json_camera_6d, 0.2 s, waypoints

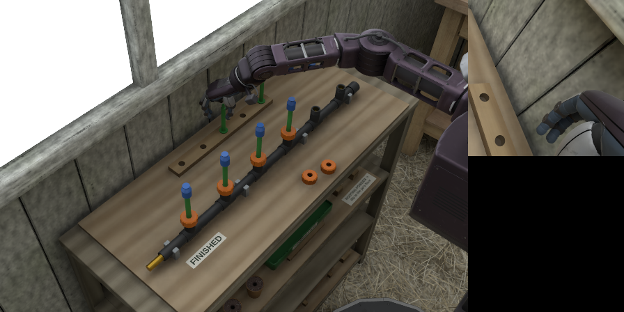R -39 -105 1376, -3 65 76, -98 -17 11, 34, tips 13 16 104, 20 63 105, 5 63 105, -9 33 56, -18 33 50. Base. Camera 1960, 1 -67 -74
{"arm": {"position": [-0.039, -0.105, 1.376], "rotation": [-0.199, 0.742, -0.640, -0.980, -0.170, 0.107], "gripper": 0.034, "thumb": [0.013, 0.016, 0.104], "index": [0.020, 0.063, 0.105], "middle": [0.005, 0.063, 0.105], "ring": [-0.009, 0.033, 0.056], "little": [-0.018, 0.033, 0.050]}, "base": [0.000, 0.000, 0.000]}

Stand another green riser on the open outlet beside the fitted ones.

{"arm": {"position": [-0.027, -0.141, 1.409], "rotation": [-0.194, 0.726, -0.660, -0.981, -0.150, 0.124], "gripper": 0.034, "thumb": [0.013, 0.015, 0.104], "index": [0.020, 0.062, 0.105], "middle": [0.006, 0.064, 0.105], "ring": [-0.009, 0.034, 0.055], "little": [-0.018, 0.033, 0.050]}, "base": [0.001, 0.001, 0.000]}
